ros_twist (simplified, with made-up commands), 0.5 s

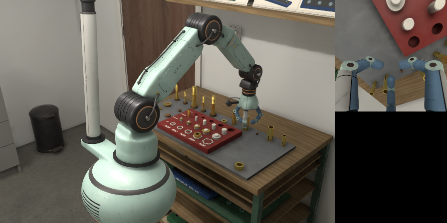R 548 -40 917, 0 0 -100, 88 48 0, 36, tips 0 -26 132, 23 13 132, -22 13 132. Base. Camera -627 -891 1681, 58 69 -44, 76 -65 -3

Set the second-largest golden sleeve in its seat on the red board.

twist: {linear: {x: 0.148, y: -0.125, z: 0.001}, angular: {x: 0.01, y: 0.01, z: 0.05}}
gripper: {position: 0.036}
thumb: {thumb_x: 0.000, thumb_y: 0.000, thumb_z: 0.000}
index: {index_x: 0.000, index_y: 0.000, index_z: 0.000}
middle: {middle_x: 0.000, middle_y: 0.000, middle_z: 0.000}
cmd_vel: {linear: {x: 0.000, y: 0.000}, angular: {z: 0.000}}
